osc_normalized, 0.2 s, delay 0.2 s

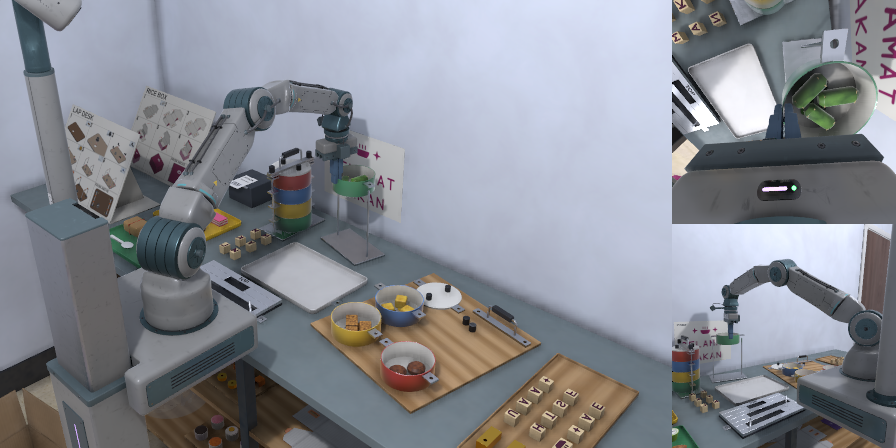R 716 156 244, 0 0 -100, 97 -24 0, 2. Base. Camera -634 -1107 1091, 64 60 -47, 69 -73 1

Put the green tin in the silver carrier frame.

[0.002, 0.000, -0.066, 0.000, 0.000, 0.000, 1.00, 0.000, 0.000, 0.000]
